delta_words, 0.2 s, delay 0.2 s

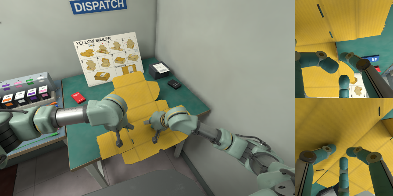R 16 595 439, -42 76 50, -54 -65 54, 20, tips 0 -26 150, 12 7 147, -12 7 147. L -132 527 374, -12 90 42, -72 22 -66, 10, tips 0 0 147, 17 -9 108, -17 -9 108. Base. Head -18 44. Camera 1430, 0 69 72, 100 0 0

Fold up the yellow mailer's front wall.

R right 8 down 4 away 18 tipnear 13 ccw 38 tipright 16 open 1t500500501i500500500m500500500 L right 87 down 31 near 97 tipaway 1 ccw 34 tipright 15 open 1t500500500i500500500m500500500 B500500500
